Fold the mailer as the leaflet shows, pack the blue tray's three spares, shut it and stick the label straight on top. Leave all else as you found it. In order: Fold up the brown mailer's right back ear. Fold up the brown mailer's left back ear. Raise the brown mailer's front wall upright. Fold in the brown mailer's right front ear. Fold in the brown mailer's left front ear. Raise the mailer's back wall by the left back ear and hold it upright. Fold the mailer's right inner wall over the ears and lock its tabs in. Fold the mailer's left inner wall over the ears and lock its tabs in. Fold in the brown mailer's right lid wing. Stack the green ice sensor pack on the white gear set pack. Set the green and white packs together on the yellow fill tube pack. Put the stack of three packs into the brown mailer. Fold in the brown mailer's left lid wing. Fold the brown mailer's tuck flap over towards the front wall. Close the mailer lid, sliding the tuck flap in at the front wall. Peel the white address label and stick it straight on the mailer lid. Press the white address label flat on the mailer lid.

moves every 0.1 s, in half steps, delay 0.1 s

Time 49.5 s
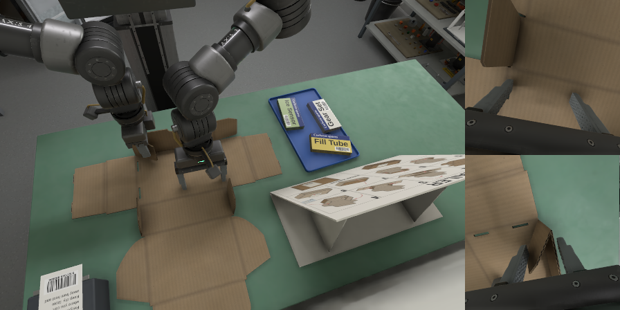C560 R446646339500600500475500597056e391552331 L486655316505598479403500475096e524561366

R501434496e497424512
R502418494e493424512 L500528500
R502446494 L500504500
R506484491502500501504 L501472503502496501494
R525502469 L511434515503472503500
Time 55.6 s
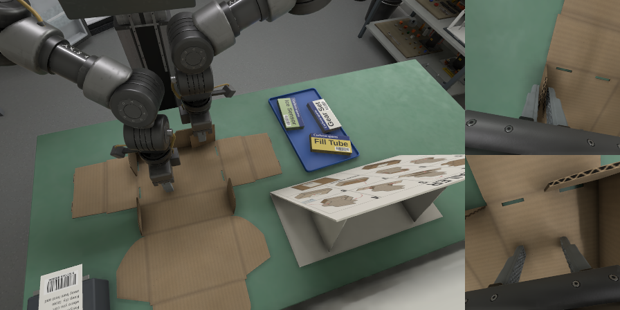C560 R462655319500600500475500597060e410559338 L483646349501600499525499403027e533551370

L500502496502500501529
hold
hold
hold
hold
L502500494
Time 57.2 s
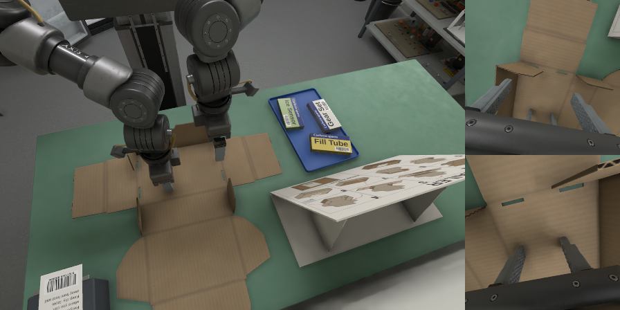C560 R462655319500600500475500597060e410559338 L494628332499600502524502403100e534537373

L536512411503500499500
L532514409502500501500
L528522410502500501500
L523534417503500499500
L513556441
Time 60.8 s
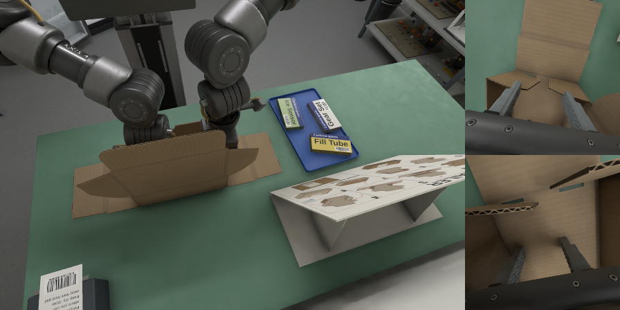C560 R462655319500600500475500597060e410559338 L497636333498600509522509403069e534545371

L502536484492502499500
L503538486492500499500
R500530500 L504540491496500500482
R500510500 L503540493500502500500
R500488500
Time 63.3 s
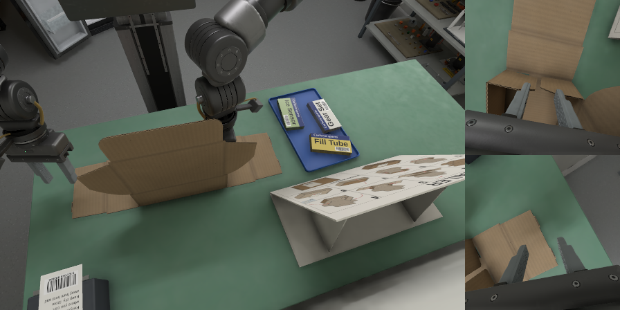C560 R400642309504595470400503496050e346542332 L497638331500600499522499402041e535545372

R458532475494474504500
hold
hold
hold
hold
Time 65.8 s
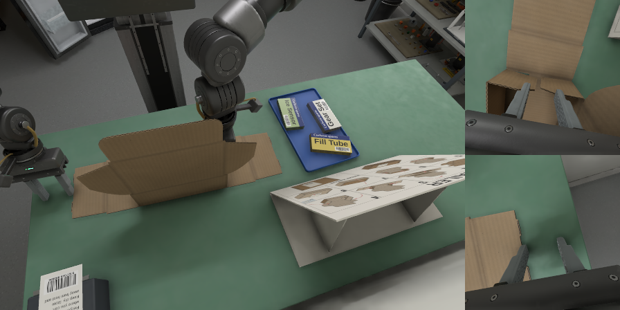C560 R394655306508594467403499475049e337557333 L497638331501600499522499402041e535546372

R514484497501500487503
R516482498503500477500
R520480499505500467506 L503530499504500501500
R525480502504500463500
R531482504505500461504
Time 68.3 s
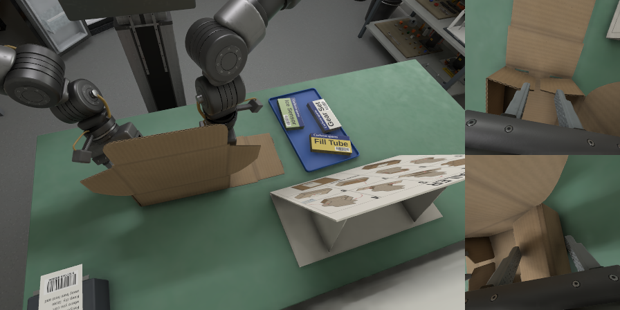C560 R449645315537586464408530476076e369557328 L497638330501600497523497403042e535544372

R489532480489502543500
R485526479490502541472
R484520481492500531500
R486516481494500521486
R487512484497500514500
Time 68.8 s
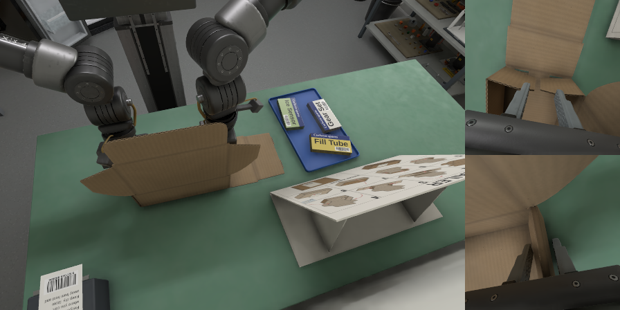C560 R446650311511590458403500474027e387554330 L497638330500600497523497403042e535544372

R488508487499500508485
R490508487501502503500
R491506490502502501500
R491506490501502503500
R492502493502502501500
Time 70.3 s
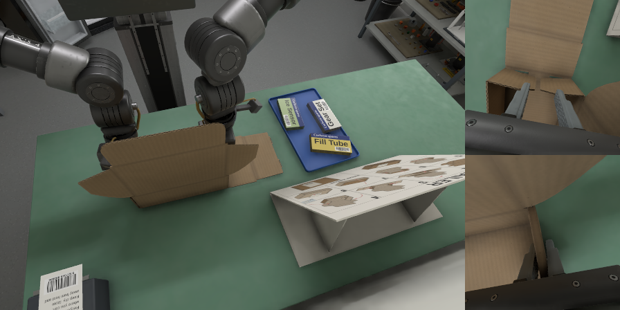C560 R443651310503590456404491474014e392554331 L497638330500600497522497402042e535544372

R497544501
R499550502
R499552504498502506497 L507530505
R499552504498502506500 L505530504
R499554504498502506505
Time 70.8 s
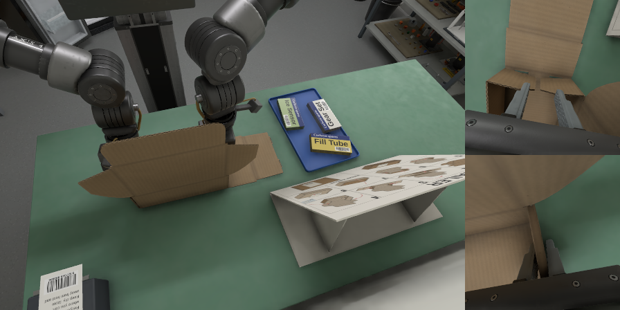C560 R443651310503590456404491474015e393555331 L497638330500600497522497402042e535544372

R499556504
hold
R499550497
R500550496
hold
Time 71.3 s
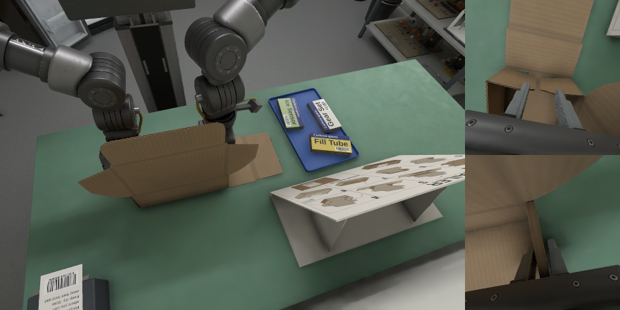C560 R443653311501592461404490473020e393556331 L497638330500600497522497402042e535545372

hold
R500548494482502501500
R500548494482502501492
hold
hold
hold
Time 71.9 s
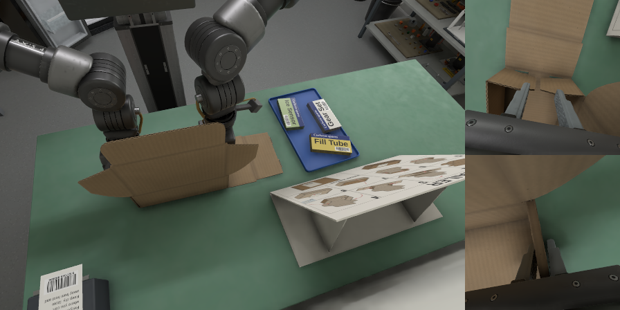C560 R443653312501593462404490473016e393556331 L497638330500600497522497402042e535544372

R500548494482502501504
hold
hold
R501546492480500501500
hold
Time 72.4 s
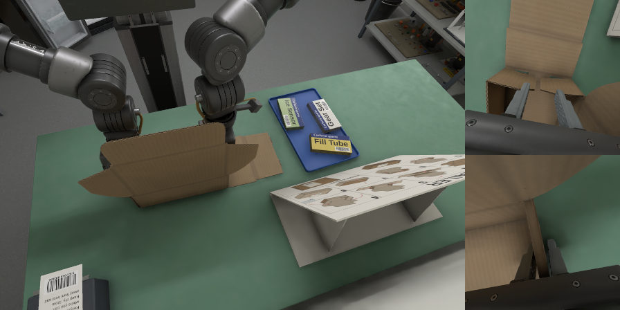C560 R443654312500593463404490474020e393557331 L497638330500600497522497402042e535544372

hold
R506524490485502490496e498510499 L503520503
R509502489488502482500 L501510503
R509492484486502486500 L499494502
R506490485 L503476503504504500508
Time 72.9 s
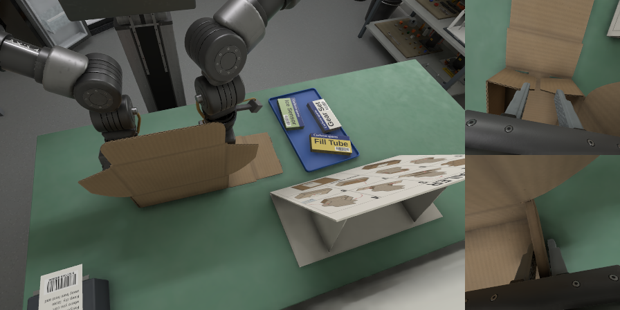C560 R444653312505593463404495474019e390555331 L497638330500600498522498402042e535544372

R502498494 L520470519500528494500
R500506500494500498492 L541476538494554487500
R501510503496500499500 L558496538493566486500
L568512525493568486500
R499512497 L571524516493566486500
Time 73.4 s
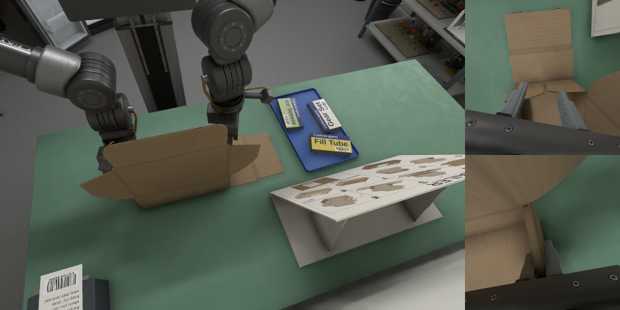C560 R444652310509591460403498474010e388555330 L505633336507600494488495401050e541537377

R499512497497502503497 L574528515491566485500
L571528516491568485500
R495512496 L570530513493568486500e563524547
R480512492 L570534509493568486500e562534549
R460512486 L564536506493562486500e563540553
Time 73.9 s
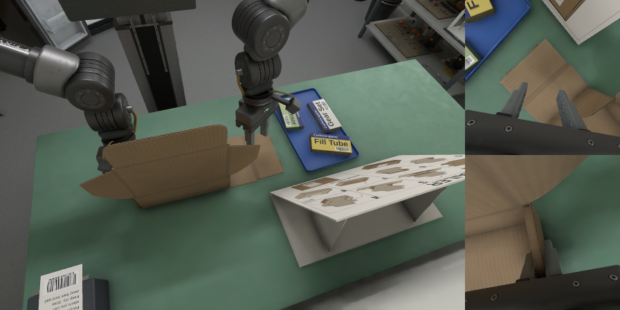C560 R444652310509591460403499474009e388555330 L524639341512597480431494428050e556540387

R450512484 L539522505495540491500e540530535
R450512486 L515510500498520495500e520518519
R466512488 L525518497495530491500e529528529
R483512493 L545532501494548489500e544534550
L540524503494536493500e532522539
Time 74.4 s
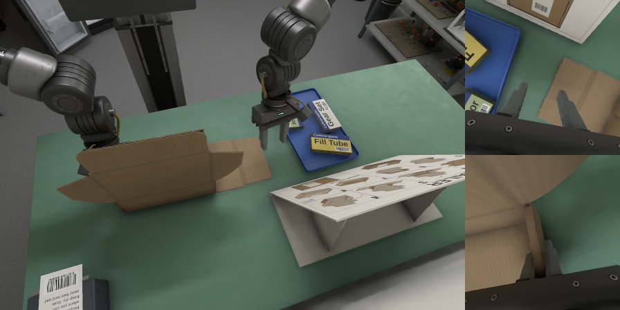C560 R435652308509591460403498475009e379554329 L535645342511595471408498460050e567548397

L519512501
L501502498500502500500
hold
L497502497
L499518493
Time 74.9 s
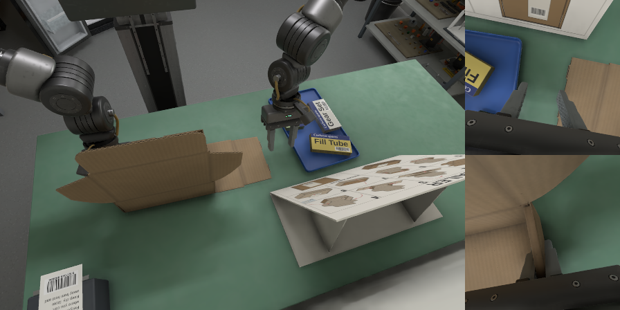C560 R435652308509591460403498475009e379554329 L540648342509594467403500475050e571551402

L496532488500502500500
L494536489
L494528493
L491518496
L484508496
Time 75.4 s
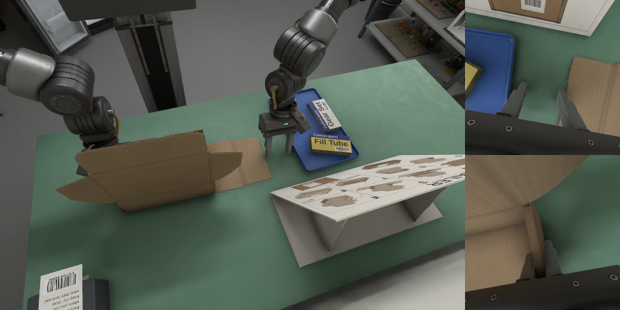C560 R435652308509591460403498475009e379554329 L539654340508594467403500476050e570555400

L479502494
L479502494
L479502494
hold
L485498494
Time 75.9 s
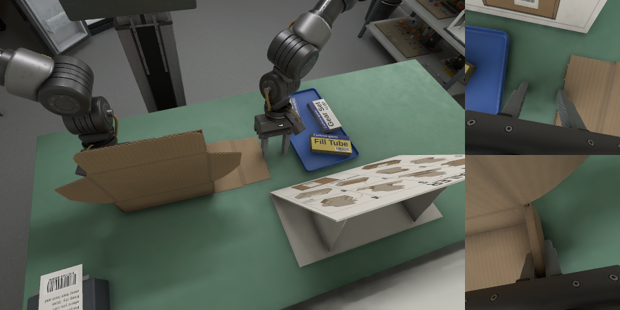C560 R434652307509591460403498475009e378554328 L536655340510594467403501475049e567556397

L488492493500500506500
L486486492496500509500
L483482493492502514503
L481480493488502523500
L478480491487500532506
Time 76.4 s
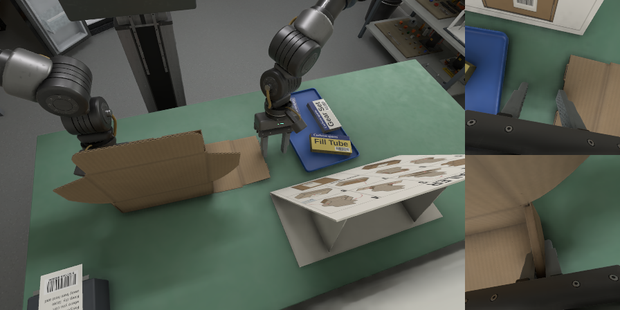C560 R434652307509591460403498475009e378554329 L535653340506594465403498475049e569555399

L473480491486500535500e535510557
L478482491486500535503
L477488493484498534500
L473490491483498532504
L464470488486498529500
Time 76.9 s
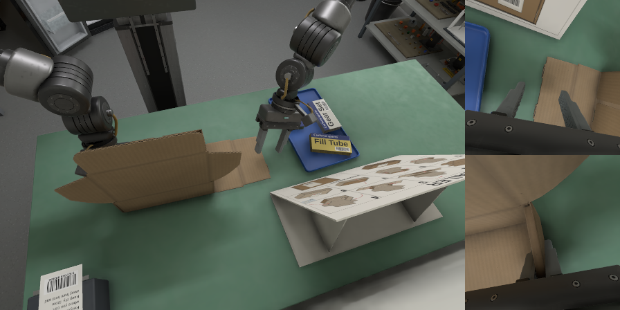C560 R435652308509591460403498475009e378554329 L529648338478585453410464477062e579561415

L457446483490498524505
L445440480491498522500
L438448477493500523505
L431462474495500522500e490500477
L422474473495500522506e484504465
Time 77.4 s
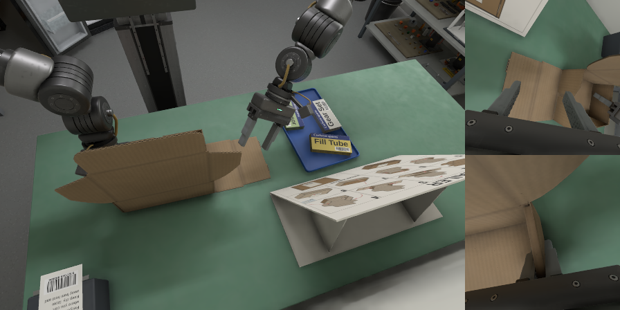C560 R435652308509591460403498475009e378554329 L515634333461574445421443480072e579560415

L416488473494500519500e480512458
L416498473496500516500
L418506473498500510500
L424516476
L438518477503500488500
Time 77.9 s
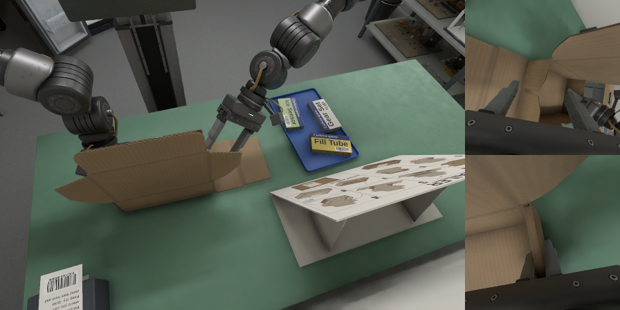C560 R435652308509591460403498475009e378554329 L495632327451566443429432482078e573563405

L454518479507500473503
L473524482508500464500e432460418
L486534486509500461500e425460424
L496540488509500461495e424468433
L503540488511500461484
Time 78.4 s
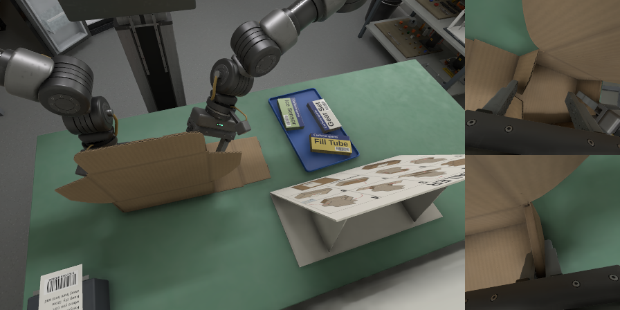C560 R435652308509591460403498475009e379554329 L483638323468579447415451479081e557558385

L508538490511500461500
L514536493509500461484
L516528493509500461500
L520520493511500463483
L519516495508500471500
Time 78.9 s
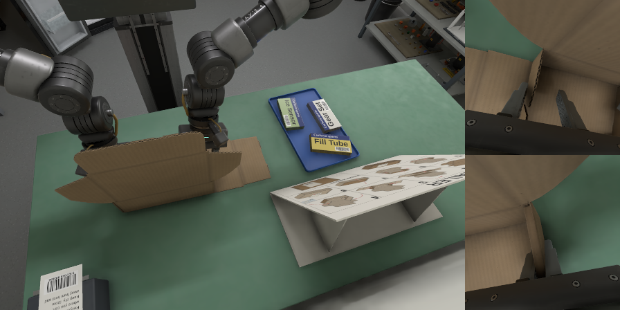C560 R435652308509591460403498475009e379554329 L486648321499589455404486476049e536553371

L519514497505500478486
L516510498503498486500
L512506496503498493486
L510502497503500499500
L505500498503500503500
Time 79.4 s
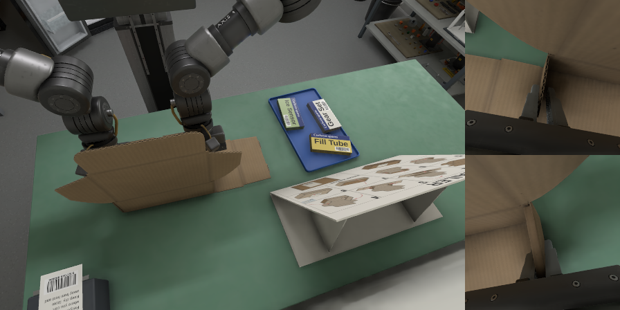C560 R435652308509591460403498475009e379554329 L490651320515590459403505475006e526553367

L503500499502500505500
L501498498500500504500
L501496498500500506500
L501494498499500508500
hold
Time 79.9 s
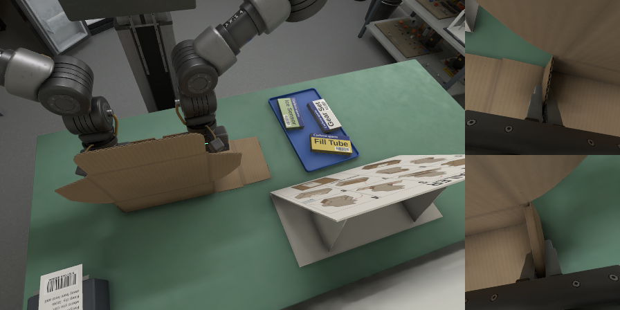C560 R435652308509591460403499475009e379554329 L491650320511591459403501475004e530553368

hold
hold
L498500499500500500530
hold
hold
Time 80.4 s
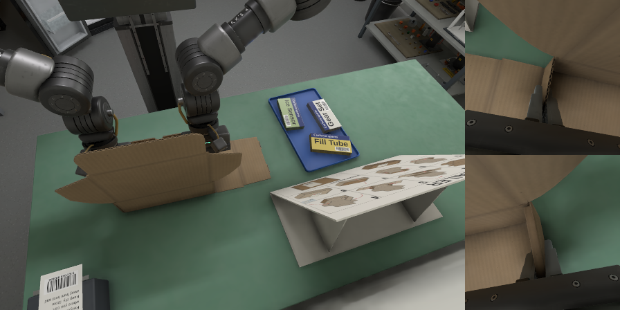C560 R435652308509591460403498475009e379554329 L491650320509591459403499475004e531553369

hold
L501502498
hold
L501486503e499482502
L498454510e501456507
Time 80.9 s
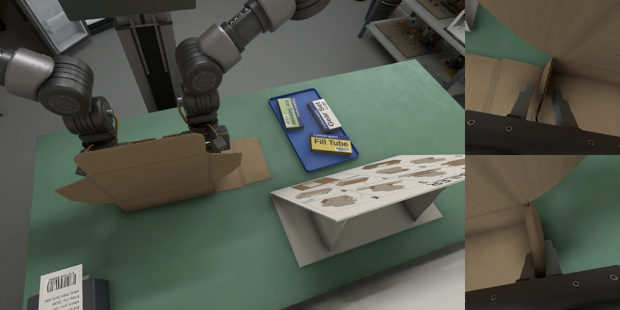C560 R435652308509591460403498475009e379554329 L491650320509591459403499476034e531553369

L496426516
L496416516
L509434525502500501516
L535466547504500500500
L560492554504500500500
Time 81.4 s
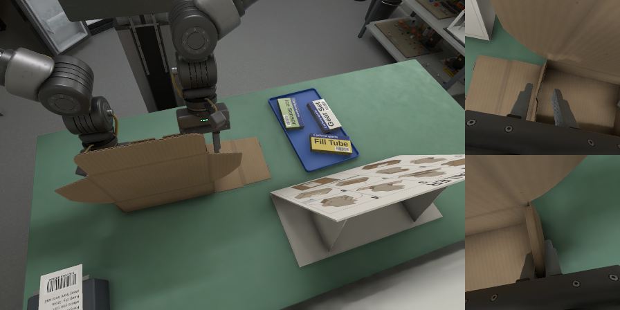C560 R435652308509591460403498475009e379554329 L490632325509591459403499476034e533539372

L575504545504500500500
L582512533506500500500e573500549
L582522522
L581530518504500500500
L581534518504500500500
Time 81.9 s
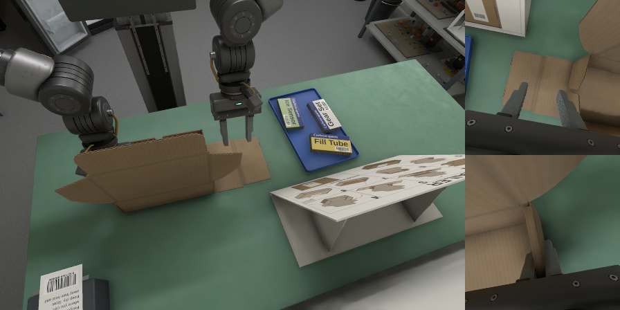C560 R435652308509591460403498475009e379554329 L510633336509592462403499476050e551538384

L580536515504500501500
L580538511504500501500
L579540508504500500500e543528543
L578544505504500500500e534524538
L559536502
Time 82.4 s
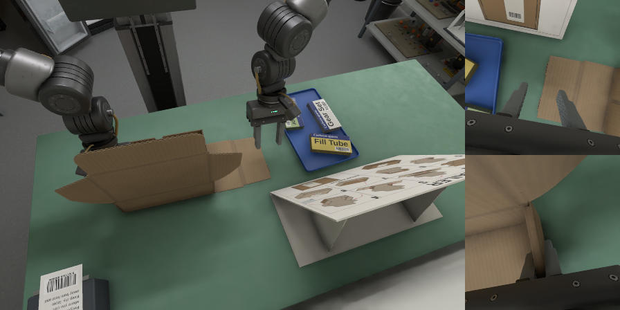C560 R435652308509591460403498475009e378554329 L532643340509594466403500476050e566547397

L530518501
L507504499
hold
hold
hold
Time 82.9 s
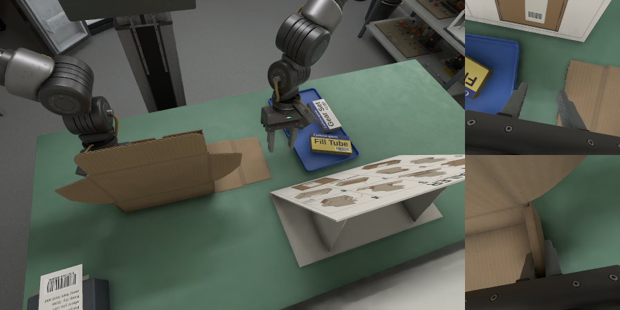C560 R435652308509591460403498475009e379554329 L539648341509594467403500476050e570550401

hold
L497498501
L497496501
L498498499
hold
hold
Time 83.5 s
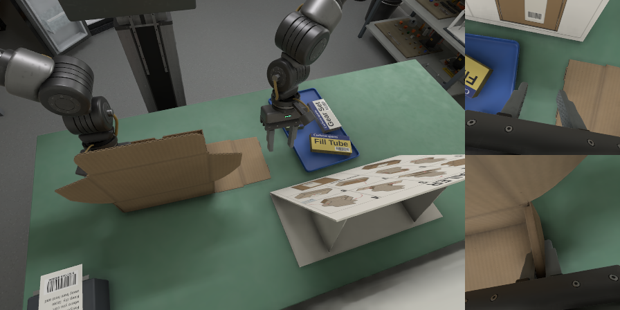C560 R435652308509591460403498475009e379554329 L539647341509594467403500476050e570549401

hold
L501522496502500501500e500522496
L504542495502498501500e503546497
L501544496
L497532497
L491516496
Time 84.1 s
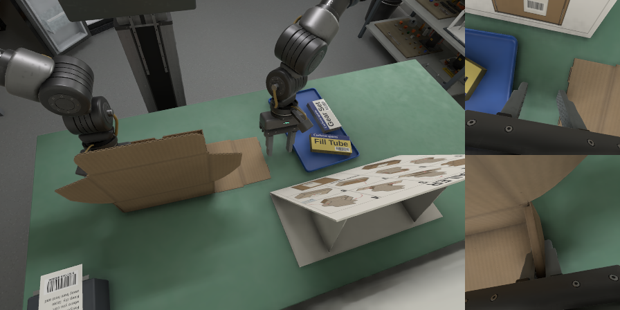C560 R435652308509591460403498475009e378554329 L539654340508594468403500475050e570556400

L484506496
L479506494
L473506491
L477506493
L483506493
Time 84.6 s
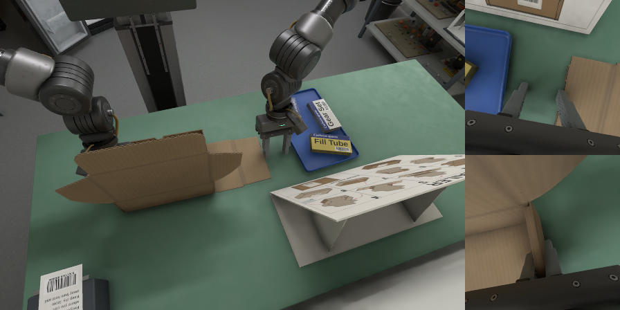C560 R435652308509591460403498475009e378554329 L537655340509594467403501474048e568557398

R499512497 L484502491
L484496491500502504500
L484488491496502509500
L485482494492500514504
L483480495488500523500
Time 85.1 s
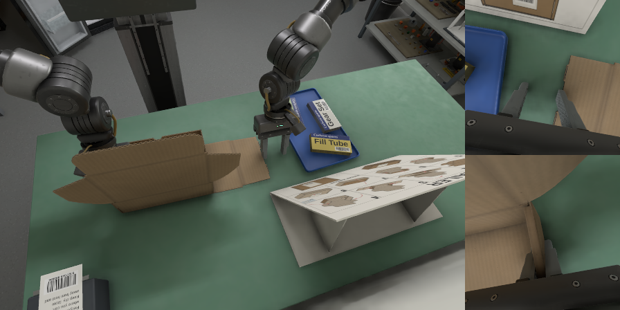C560 R434652307509591460403498475009e378554329 L536654339508594467403500475048e569557398

L481480494487502532507
L475478492486502535500
L478482491486500535500
L476488490485498533500
L471490491484496530507
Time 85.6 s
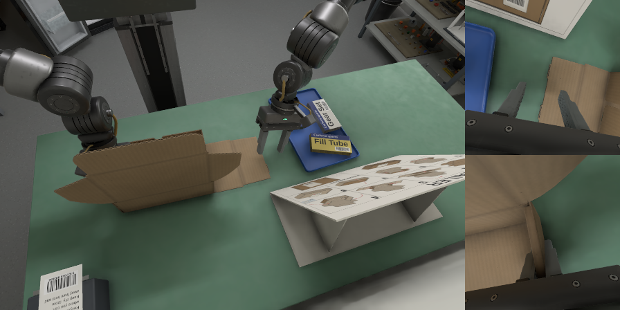C560 R434652307509591460403498475009e378554329 L531649338485589457407472476055e577560411

L464470488485496526500e516508530
L457446483488498525505e508488516
L446438478490500524500e503488503
L438448477495500524504
L432462475495500522500
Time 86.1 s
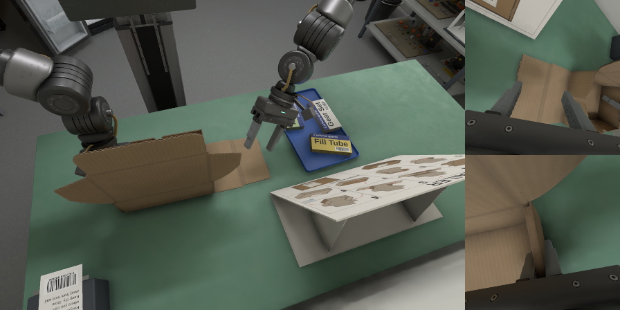C560 R434652307509591460403498475009e378554329 L520639335465577446418448479067e580561418

L422472473494500521507
L416486473494500519500
L416498473496500516500
L419510472498500510500e469518444
L424516474e462514439
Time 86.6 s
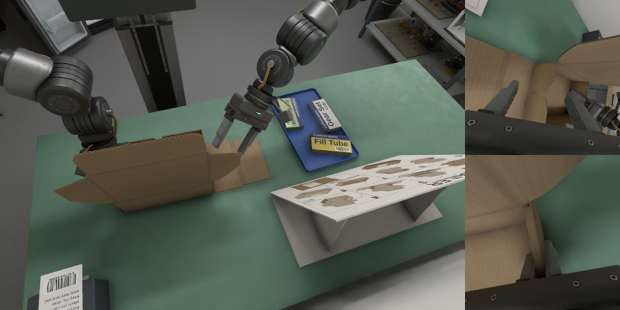C560 R434652307509591460403498475009e378554329 L499632328452567443428433481078e576565409

L438518477503500488500e454496432
L454518479507500473500e440470420
L473524482510500465500
L488534487511500461497
L498538488509500461500
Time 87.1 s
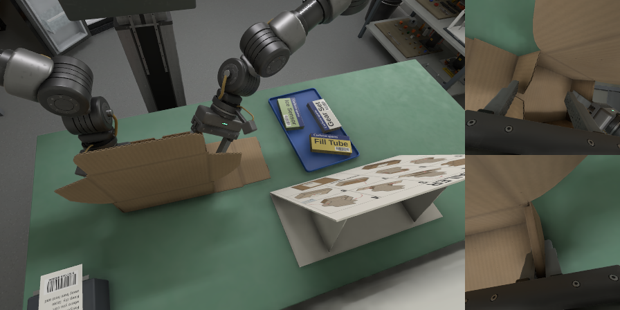C560 R435652307509591460403498475009e378554329 L484638323465577446418448478078e558560386

L503540488509500461500
L508538490511500461490
L512534492511500461474
L516528493511500461500
L517522494509500461483
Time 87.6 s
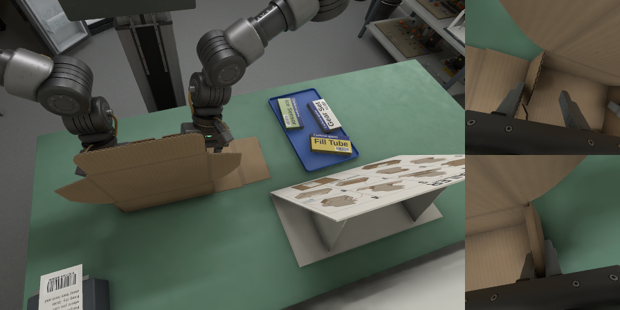C560 R435652307509591460403498475009e378554329 L485647321492588453405479476051e541557374

L519516495508500469500
L519512497506500479486
L518510499503500486500
L514506497503500493485
L510504497503500499500
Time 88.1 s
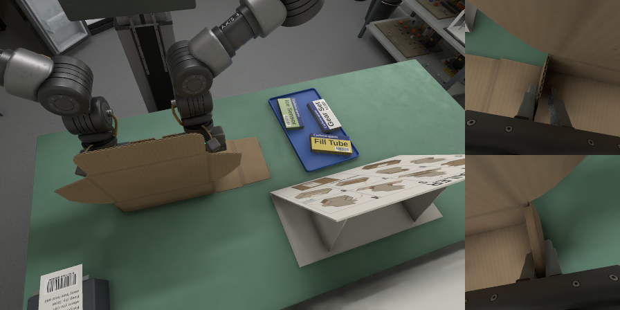C560 R435652307509591460403498475009e378554329 L490651320514590459403504475021e527555367

L504502500502500505500e507494503
L504500500
L503498499501500503500
L501496498500500504500
L501496498500500506500
